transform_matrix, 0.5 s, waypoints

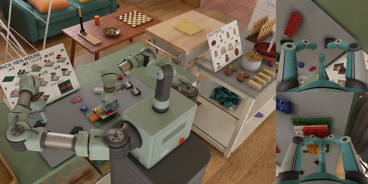R 396 -30 905, 1 -2 -100, -85 53 -2, 0, tips 0 -6 131, 6 3 131, -5 3 131. L 532 317 950, 0 0 -100, 43 90 -1, 32, tips 0 24 132, 21 -12 132, -20 -12 132. Base. Camera -456 632 1965, 53 -54 -65, -68 -73 6
right matrix: -0.532 -0.846 0.008 0.396 -0.847 0.532 -0.015 -0.030 0.008 -0.015 -1.000 0.905; gripper: 0.000; thumb: 0.000 -0.006 0.131; index: 0.006 0.003 0.131; middle: -0.005 0.003 0.131
left matrix: -0.905 0.426 -0.002 0.532 0.426 0.905 -0.005 0.317 -0.001 -0.005 -1.000 0.950; gripper: 0.032; thumb: 0.000 0.024 0.132; index: 0.021 -0.012 0.132; middle: -0.020 -0.012 0.132
base: 0.000 0.000 0.000

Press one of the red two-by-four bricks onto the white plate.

right matrix: -0.532 -0.846 0.008 0.395 -0.846 0.532 -0.028 -0.032 0.019 -0.022 -1.000 0.920; thumb: 0.000 -0.007 0.131; index: 0.002 0.003 0.131; middle: -0.003 0.002 0.131
left matrix: -0.905 0.426 -0.002 0.533 0.426 0.905 -0.003 0.317 0.000 -0.004 -1.000 0.950; index: 0.020 -0.012 0.133
